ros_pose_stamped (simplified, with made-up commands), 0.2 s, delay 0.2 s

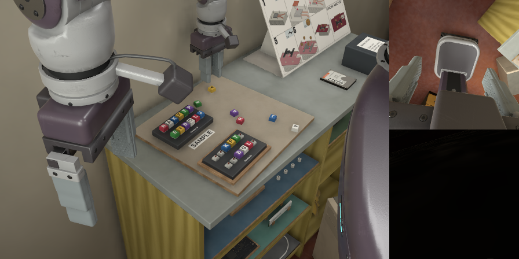R 452 -533 64, -1 1 -100, -53 -85 0, 27. L 404 86 329, 0 0 -100, 0 -100 0, 94. Camera 203 377 686, 24 -72 -65, -96 -30 -2
right_pose: {position: {x: 0.4525, y: -0.5331, z: 0.0635}, orientation: {x: -0.961, y: 0.275, z: 0.004, w: 0.002}}
right_gripper: {position: 0.0269}
left_pose: {position: {x: 0.4045, y: 0.0856, z: 0.3286}, orientation: {x: -1.000, y: 0.000, z: 0.001, w: 0.001}}
left_gripper: {position: 0.0940}

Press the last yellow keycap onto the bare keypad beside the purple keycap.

right_pose: {position: {x: 0.4561, y: -0.5369, z: 0.0610}, orientation: {x: -0.965, y: 0.264, z: 0.001, w: -0.002}}
left_pose: {position: {x: 0.4045, y: 0.0860, z: 0.3284}, orientation: {x: -1.000, y: -0.001, z: 0.001, w: 0.000}}
